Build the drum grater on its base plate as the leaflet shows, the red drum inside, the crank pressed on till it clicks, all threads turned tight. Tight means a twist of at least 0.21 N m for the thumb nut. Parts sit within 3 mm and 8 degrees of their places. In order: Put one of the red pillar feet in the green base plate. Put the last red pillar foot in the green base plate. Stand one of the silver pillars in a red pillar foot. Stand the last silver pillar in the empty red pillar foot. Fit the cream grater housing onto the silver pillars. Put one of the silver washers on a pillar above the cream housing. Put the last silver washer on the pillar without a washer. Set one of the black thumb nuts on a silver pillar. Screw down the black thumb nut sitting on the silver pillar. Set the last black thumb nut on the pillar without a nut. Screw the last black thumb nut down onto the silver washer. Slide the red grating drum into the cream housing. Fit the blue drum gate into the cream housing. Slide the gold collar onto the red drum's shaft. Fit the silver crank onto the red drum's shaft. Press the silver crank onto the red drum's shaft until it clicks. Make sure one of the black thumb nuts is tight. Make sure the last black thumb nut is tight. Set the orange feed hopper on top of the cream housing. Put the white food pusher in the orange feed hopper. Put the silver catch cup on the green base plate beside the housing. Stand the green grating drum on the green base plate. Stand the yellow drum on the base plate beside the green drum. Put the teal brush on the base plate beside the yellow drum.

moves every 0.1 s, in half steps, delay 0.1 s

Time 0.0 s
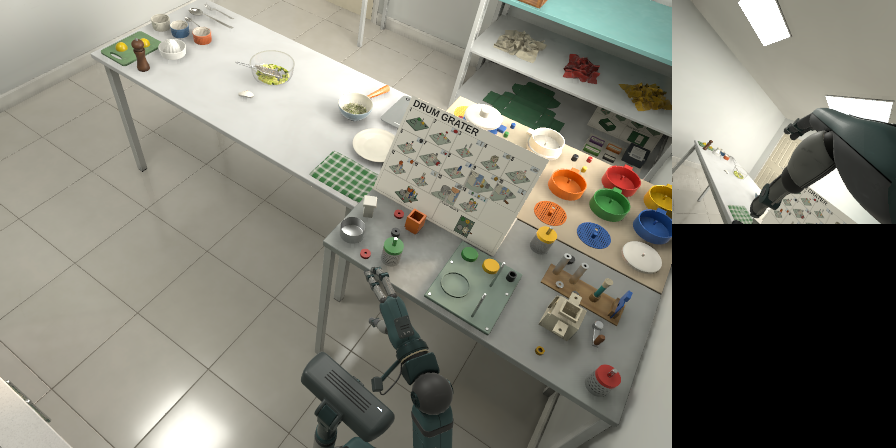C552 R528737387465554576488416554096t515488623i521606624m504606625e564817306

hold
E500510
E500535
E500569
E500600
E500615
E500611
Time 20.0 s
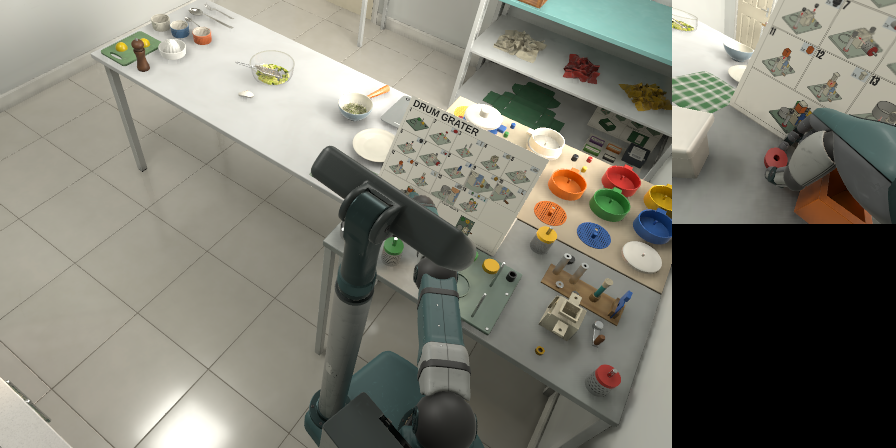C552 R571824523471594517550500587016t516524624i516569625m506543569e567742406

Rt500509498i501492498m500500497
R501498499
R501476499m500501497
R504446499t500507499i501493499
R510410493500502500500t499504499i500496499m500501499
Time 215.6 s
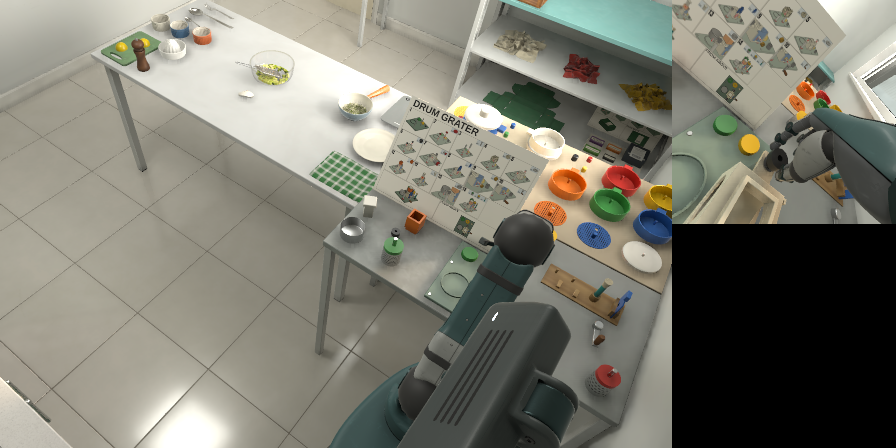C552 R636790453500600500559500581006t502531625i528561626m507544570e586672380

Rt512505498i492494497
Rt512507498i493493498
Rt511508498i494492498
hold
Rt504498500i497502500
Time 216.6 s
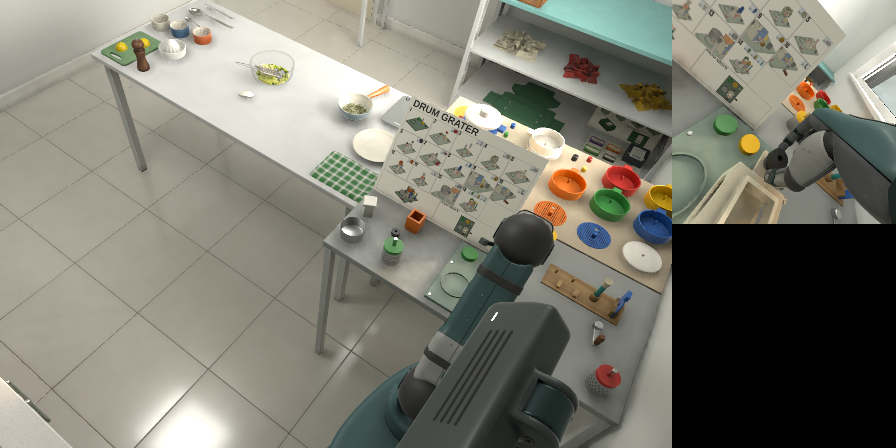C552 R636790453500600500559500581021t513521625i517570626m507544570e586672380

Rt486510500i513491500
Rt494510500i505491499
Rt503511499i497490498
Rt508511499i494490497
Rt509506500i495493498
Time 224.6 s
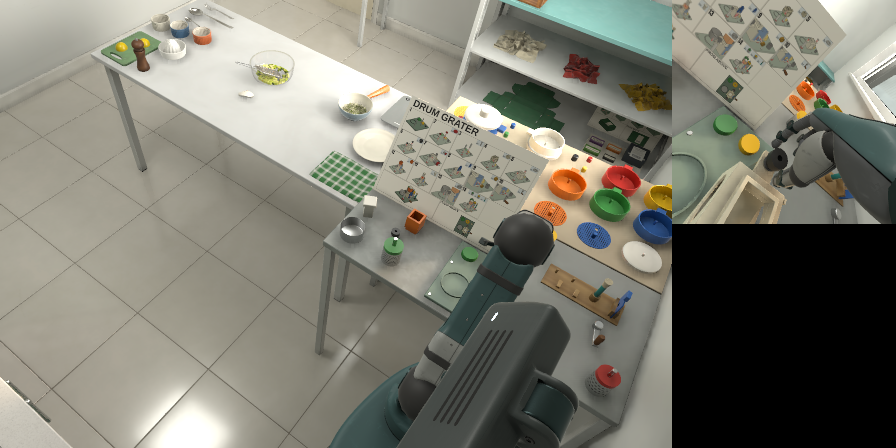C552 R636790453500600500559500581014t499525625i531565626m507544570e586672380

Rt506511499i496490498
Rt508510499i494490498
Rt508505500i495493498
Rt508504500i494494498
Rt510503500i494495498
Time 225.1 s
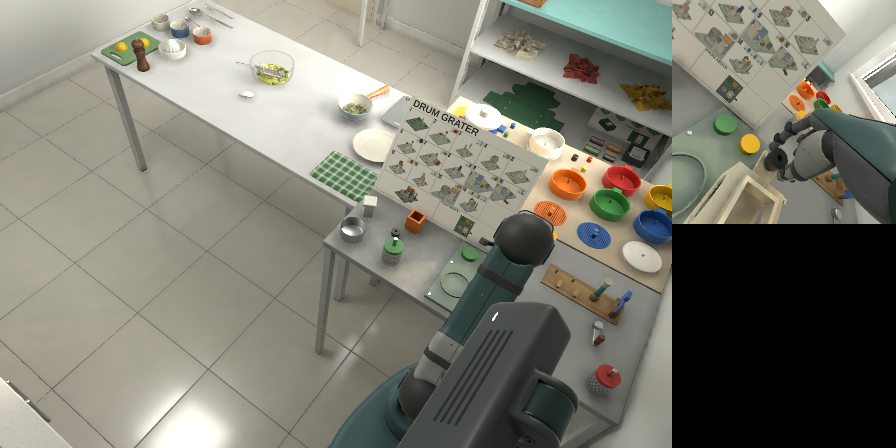C552 R636790453500600500559500581003t500533625i530559626m507544570e587672380

Rt511504499i493495497
Rt512504498i492495497
Rt513505498i492494497
Rt512507498i492493498
Rt510508498i494492498
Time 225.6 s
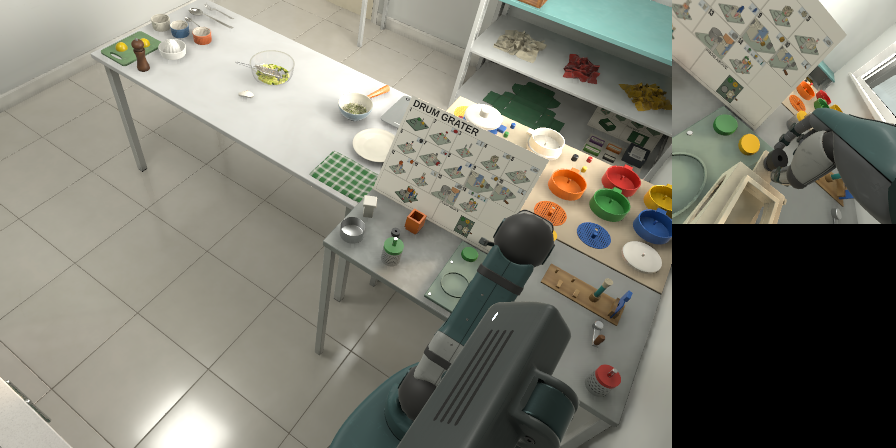C552 R636791453500600500559500581012t509527625i521564626m507544570e587672380

Rt509509498
Rt504498500i498502500
Rt502495500i499505500
Ri500505500
R500500500t494498500i506503500
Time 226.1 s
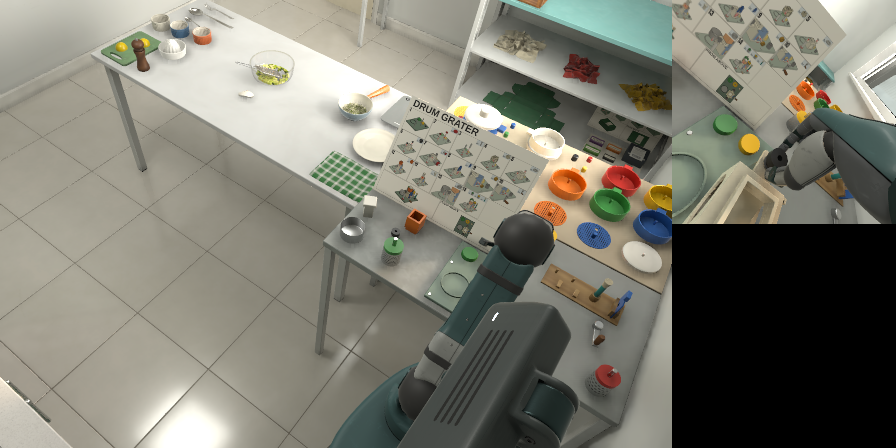C552 R636791453500600500559500581018t516523625i515568626m507544570e587672380

Rt487502500i513498500
Rt482507500i517493500
Rt486509500i513491500
Rt494510499i505491499
Rt503510499i497491498
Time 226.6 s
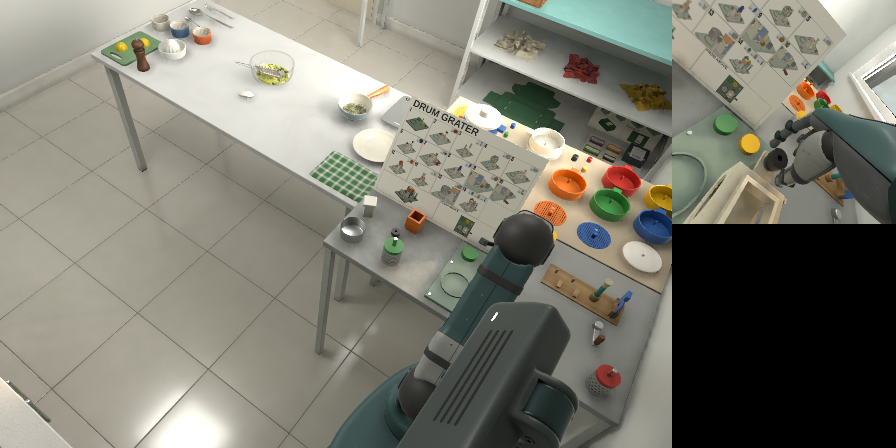C552 R636791453500600500559500581011t498527625i533563626m507544570e587672380

Rt508510499i494490497
Rt508505500i494493498
Rt508504500
Rt509504500i494494498
Rt510504500i494495498
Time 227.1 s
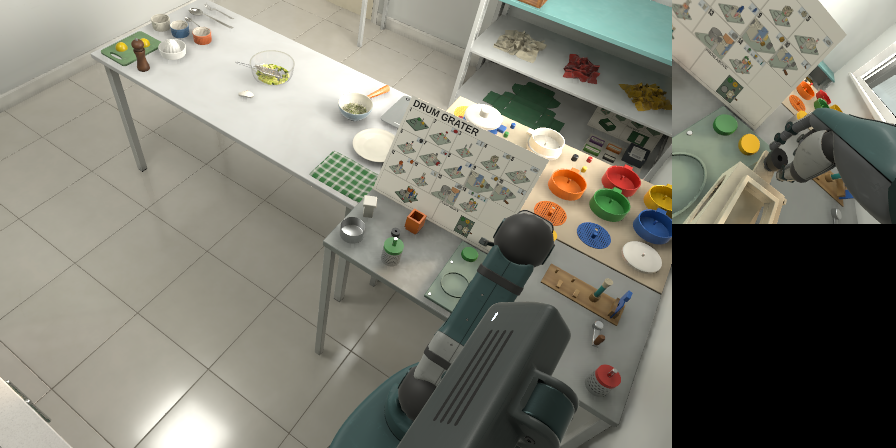C552 R636791453500600500559500581005t501532624i529560626m507544570e587672380

Rt511504499i492495498
Rt512505498i492495497
Rt512506498i492494497
Rt511508498i493492497
Rt510509498i496492498
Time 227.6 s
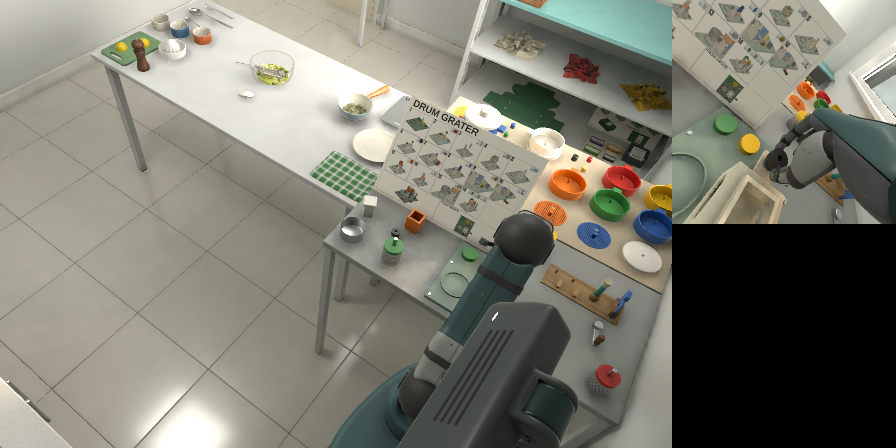C552 R636791453500600500559500581013t510526625i519565626m507544570e587673380

Rt505499500i497501500
Rt503496499i499504500
Rt502495500i499505500
Rt498497500i503504500
Rt489500500i510500500
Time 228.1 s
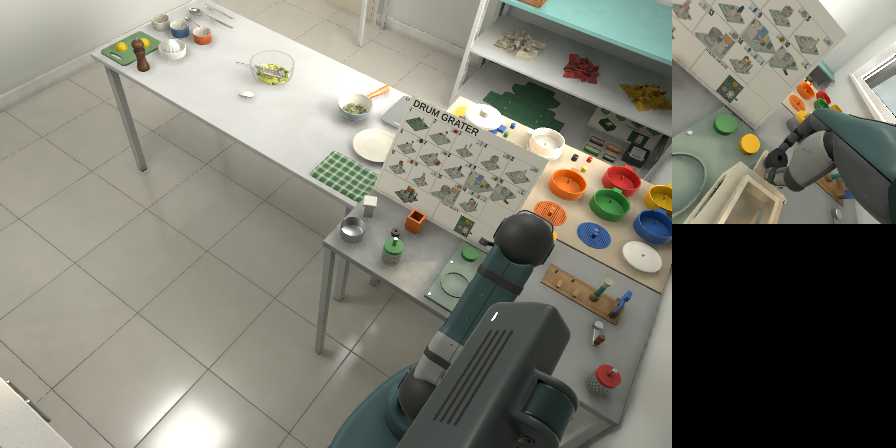C552 R636791453500600500559500581019t516522625i515569626m507544570e587672380

Rt483505500i516495500
Rt483509500i516492500
Rt491509500i509491500
Rt500510500i500491499
Rt507511499i494490498
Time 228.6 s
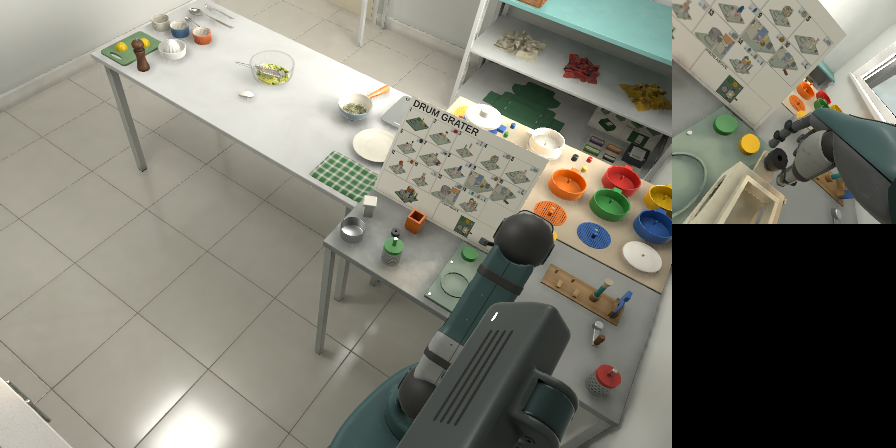C552 R636791453500600500559500581008t497529625i533562626m507544570e587672380

Rt508510499i494490497
Rt508505500i495493498
Rt509504500i495494498
Rt509503500i493495498
Rt511504499i493495498
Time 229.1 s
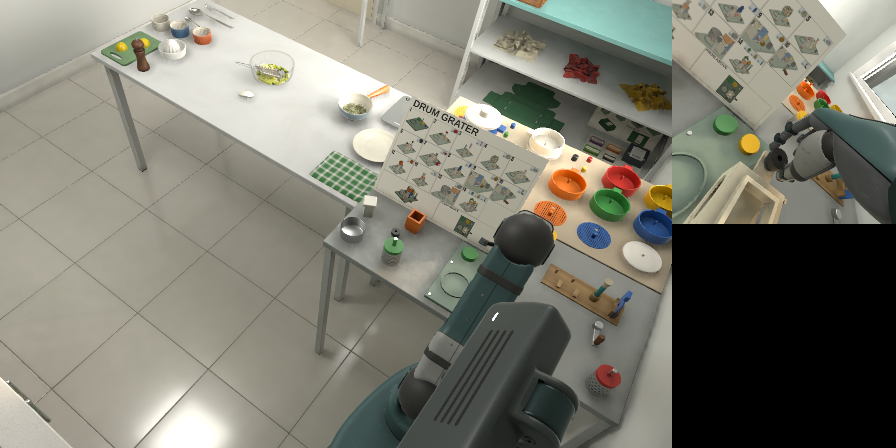C552 R636791453500600500559500581005t501532625i529560626m507544570e587672380

Rt512504498i492495497
Rt513505498i492494497
Rt512507498i492493497
Rt510509498
Rt508510498i497492498
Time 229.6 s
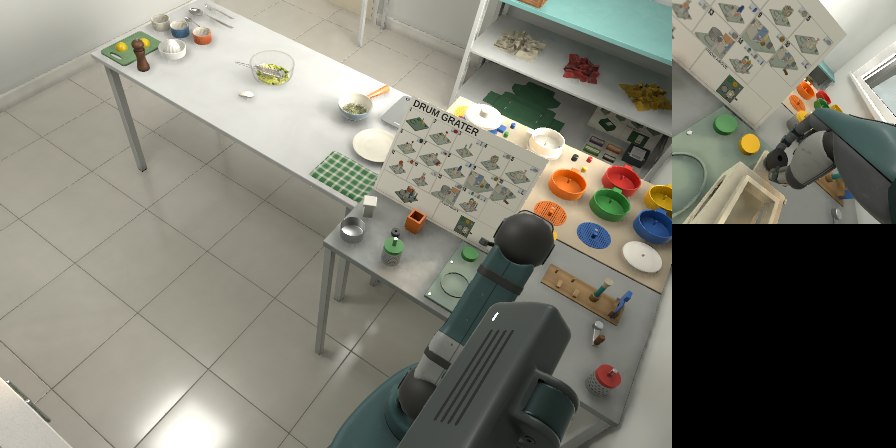C552 R636791453500600500559500581013t512526625i518564626m507544570e587673380

Rt504498499i498503500
Rt503495499i499505500
Rt500495500i501505500
Rt492498500i507502500
Rt485503500i514498500
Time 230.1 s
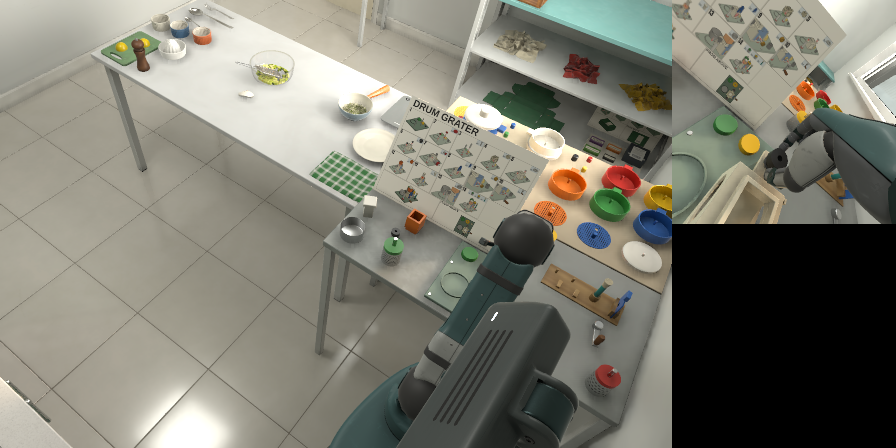C552 R636791453500600500559500581020t516521624i515569626m507544570e587672380

Rt482508500i516493500
Rt487509500i511492500
Rt496510500i504491499
Rt505511499i497490498
Rt508511500i494490498
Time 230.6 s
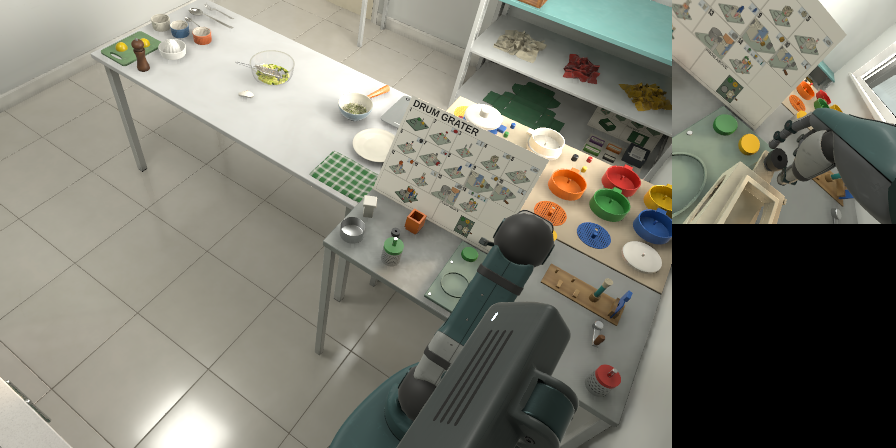C552 R636791453500600500559500581006t498531625i532560625m507544570e587672380

Rt508505500
Rt508504500i494494498
Rt509503500i494495498
Rt510503499i493495497
Rt512504498i493495497
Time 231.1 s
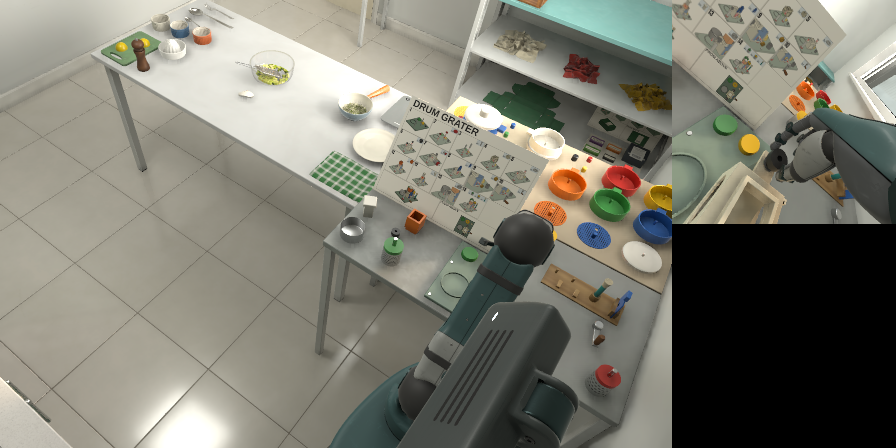C552 R636791453500600500559500581006t501531625i528561626m507544570e587672380

Rt513505498i493494497
Rt513506498i493493498
Rt511508498i493493498
Rt509509498
Rt505499500i497502500
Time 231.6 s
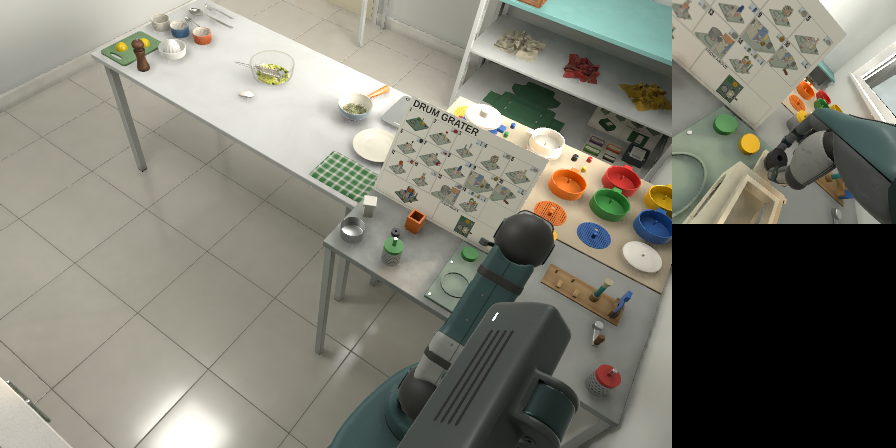C552 R636791453500600500559500581013t513526625i516565626m507544570e587673380

Rt503496500i499505500
Rt501495500
R500500500t495497500i504503500
Rt487501500i511499500
Rt482506500i516494500
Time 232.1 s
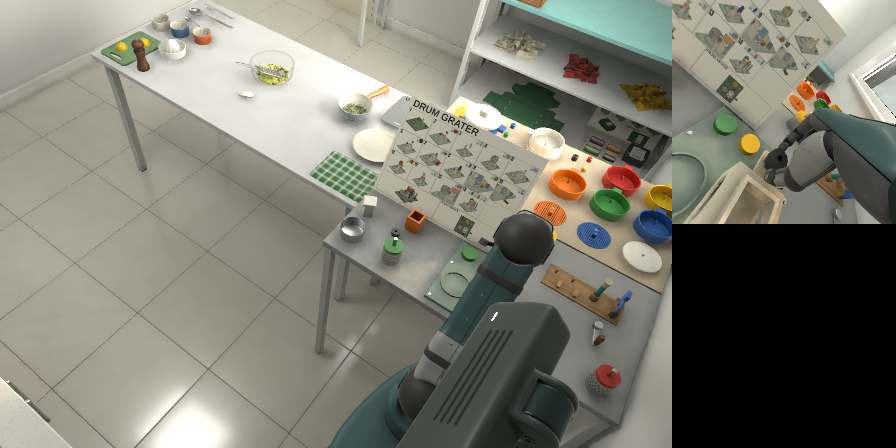C552 R636791453500600500559500581020t514521625i517570626m507544570e587672380

Rt485509500i515492500
Rt493509499i507491499
Rt502510500i499491499
Rt507511499i494490498
Rt509507500
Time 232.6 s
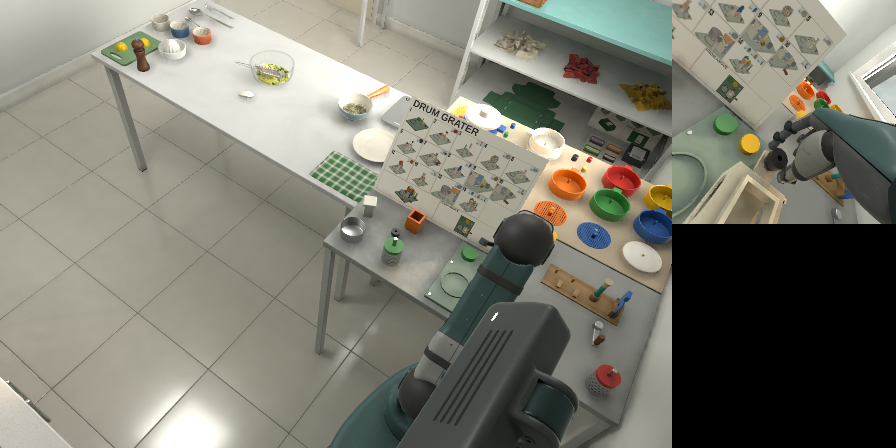C552 R636791453500600500559500581004t499532625i532559625m507544570e587673380

Rt508505500i495494498
Rt509504500i495494498
Rt510504499i494495497
Rt511504498i493495497
Rt512504498i492495497
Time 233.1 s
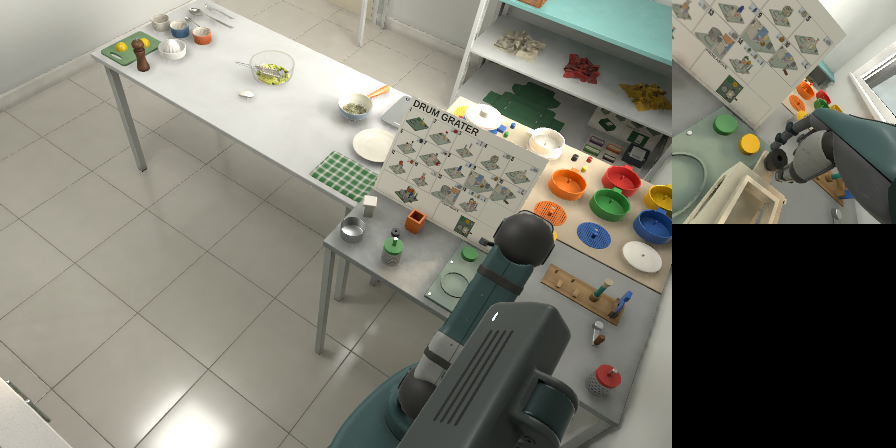C552 R636791453500600500559500581007t502530625i528561626m507544570e587672380

Rt512506498i491494497
Rt512507498i492493498
Rt510509498
Rt506500500i497501500
Rt503497500i498503500
